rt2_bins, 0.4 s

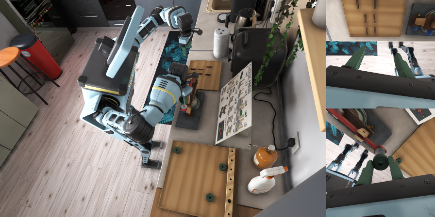R 451 -142 1173, 1 -1 -100, 71 -70 1, 36. L 453 268 1155, 0 0 -100, -33 -94 0, 70. Base. Camera 570 -783 2028, -21 55 -81, 98 12 -17

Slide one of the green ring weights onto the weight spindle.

0 129 128 115 128 128 128 193 128 128 128 128 128 128 93 128 128 128
